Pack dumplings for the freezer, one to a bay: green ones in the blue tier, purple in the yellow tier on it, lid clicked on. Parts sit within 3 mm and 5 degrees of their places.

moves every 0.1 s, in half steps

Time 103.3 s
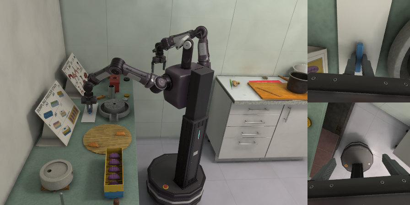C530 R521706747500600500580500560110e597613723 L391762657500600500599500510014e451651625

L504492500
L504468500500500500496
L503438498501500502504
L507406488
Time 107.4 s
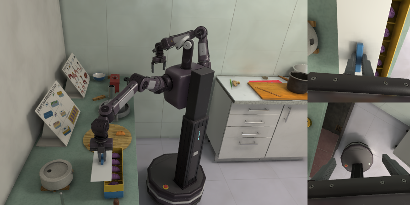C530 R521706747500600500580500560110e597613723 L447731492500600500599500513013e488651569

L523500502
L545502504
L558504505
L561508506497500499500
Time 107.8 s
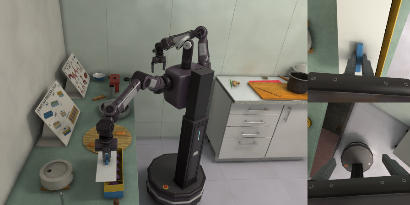C530 R521706747500600500580500560110e597613723 L454732493499600500599501513013e492647570

L548514505
L533520503
L517520501
L507516500
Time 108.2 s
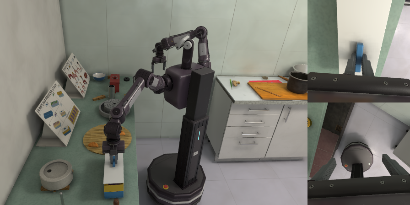C530 R521706747500600500580500560110e597613723 L462735494500600499599500513013e496644570

L504510500
L503506501
L504502502
L502500503
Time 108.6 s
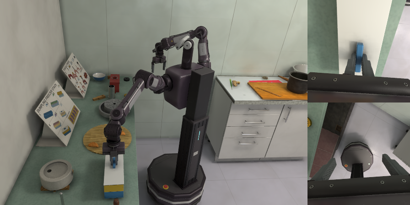C530 R521706747500600500580500560110e597613723 L462738494500600499599500513013e496645569

L501500502
L501500502
L501502502
L503504501
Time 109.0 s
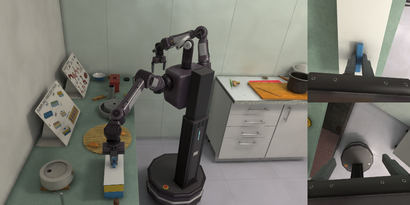C530 R521706747500600500580500560110e597613723 L462738494500600499599500513013e496645569

L502506499500498500500
L502508499501500502500
L502512499501500502500
L503516501
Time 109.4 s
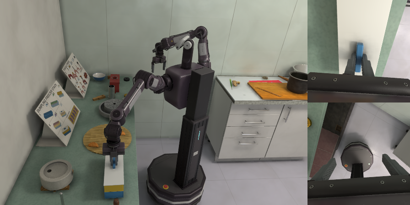C530 R521706747500600500580500560110e597613723 L462739494500600500599500513013e496646569

L503518501
L503522501
L503524501
L503526501
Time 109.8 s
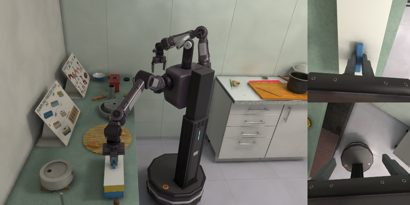C530 R521707748500600500580500560110e597613723 L462739494500600500599500513013e496647568

L503526501
hold
hold
L503512501
L503502501502500499527
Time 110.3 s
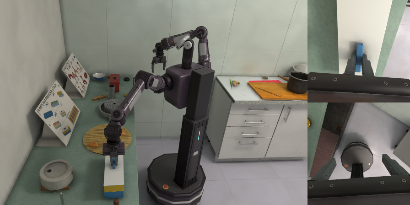C530 R521707747500600500580500560110e597613723 L462739494500600500599501513013e496647568

L503500501
hold
hold
hold
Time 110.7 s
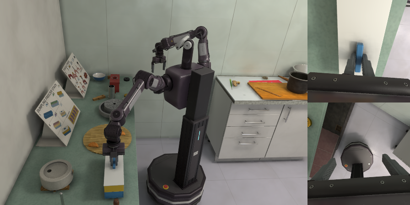C530 R521706747500600500580500560110e597613723 L462739494500600500599500513021e496646569

hold
hold
hold
L503494501
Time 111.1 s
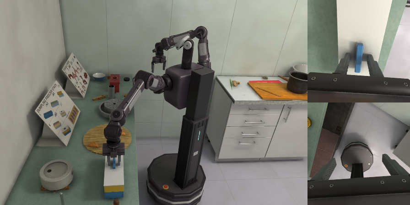C530 R521706747500600500580500560110e597613723 L462739494500600500599500513040e496646569

L503470501
L504442500
L512420500
L520410501
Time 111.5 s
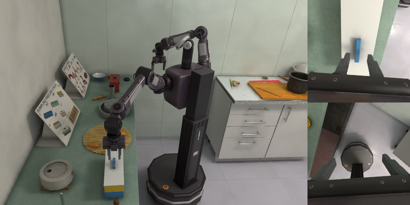C530 R521706747500600500580500560110e597613723 L463726494500600500599500513040e497641572

L535410503
L548416505
L551430505
L545446504
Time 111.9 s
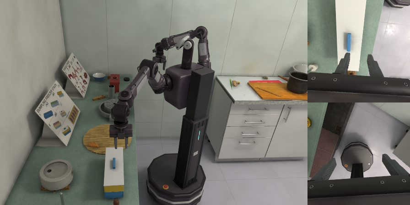C530 R521706747500600500580500560110e597613723 L471710495500600500599500513040e501632577

L527472502
L509492499
hold
hold
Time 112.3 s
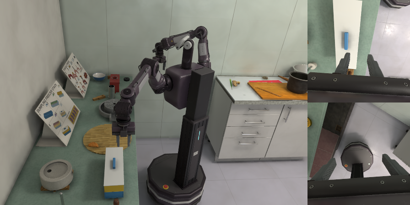C530 R521706747500600500580500560110e597613723 L474707495500600500599500513040e503631579

hold
hold
hold
hold
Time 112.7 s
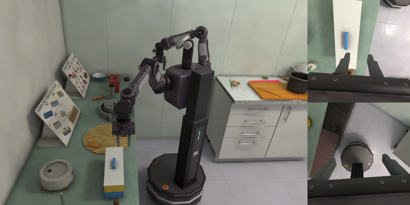C530 R521706747500600500580500560110e597613723 L474706496500600500599500513040e503631579

hold
hold
hold
hold
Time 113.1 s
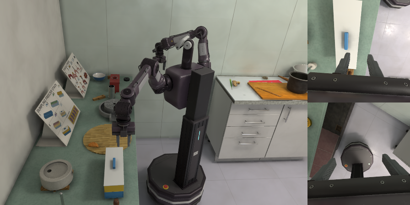C530 R521706747500600500580500560110e597613723 L474707495500600500599500513040e503631579

hold
hold
hold
hold
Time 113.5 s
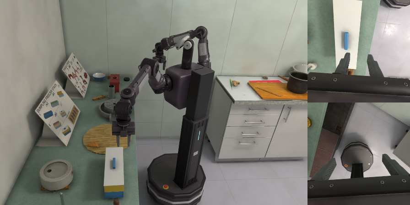C530 R521706747500600500580500560110e597613723 L474707495500600500599500513040e503631579

done
